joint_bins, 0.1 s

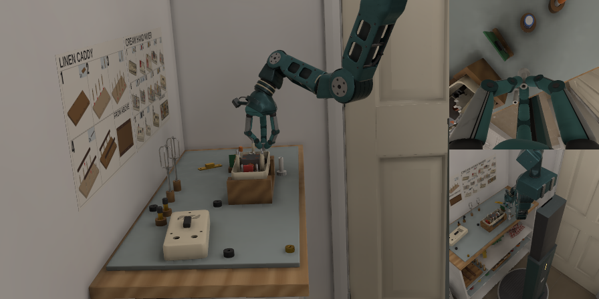R joints 45 19 88 38 -93 112, 430 -253 93, 1 -1 -100, -87 -49 0, 7, tips 0 -12 151, 10 6 151, -10 6 151. Torso joints 838. Base. Camera 309 1444 527, 13 -96 -25, -99 -12 -8

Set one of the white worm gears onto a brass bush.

124 123 147 128 120 139 0 128 128 128 128 128 128 128 128 128 128 128 128 128
